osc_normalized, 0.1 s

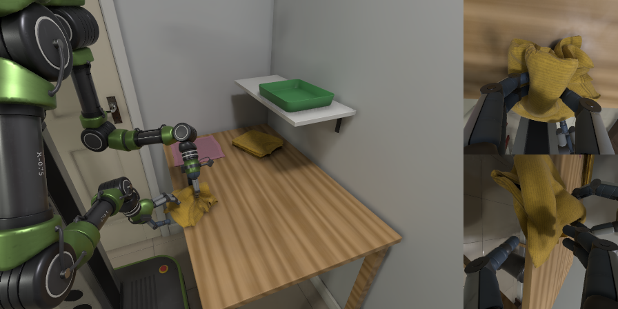R 257 -44 811, 79 29 -54, 51 19 84, 70, tips 0 -44 145, 12 42 147, -12 43 147. L 364 20 826, 0 0 -100, 0 -100 0, 25, tips 0 22 146, 12 -21 147, -12 -20 147. Base. Camera 269 -746 1457, 27 81 -52, 94 -33 -3

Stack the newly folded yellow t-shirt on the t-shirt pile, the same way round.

[0.000, 0.000, 0.000, 0.000, 0.000, 0.000, -0.11, 0.000, 0.000, 0.000, 0.000, 0.000, 0.000, 0.000, 0.000, 0.000, 0.002, -0.002, -0.017, 0.000, 0.000, 0.000, 0.65, 0.000, 0.000, 0.000, 0.000, 0.000, 0.000, 0.000, 0.000, 0.000, 0.000, 0.000, 0.000]
